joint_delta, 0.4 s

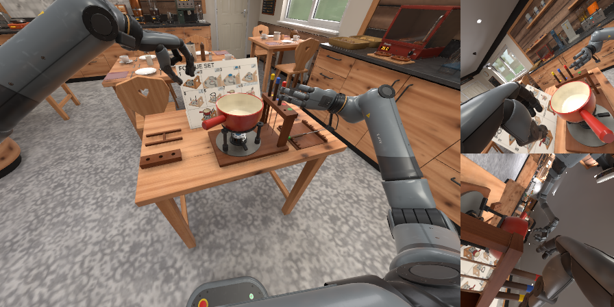R joints 22 51 13 89 136 -66 -135, 641 -299 1041, 86 50 -2, -47 82 32, 96, tips 17 -11 122, 29 106 124, 6 101 125, -13 40 66. L joints 75 62 -40 104 90 -60 10, 629 60 1125, 21 -26 -94, -61 72 -34, 26, tips 17 -25 123, 25 -68 125, 6 -68 124, -13 -40 67. Torso joints 530. Base. Camera 130 -11 1287, 70 -9 -71, -13 -99 0

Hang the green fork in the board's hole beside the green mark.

R503507498501505504504500t500500500i500500500m500506500r500500499 L499500500501500501500499t500500500i500500500m500500500r500500500 B500500500
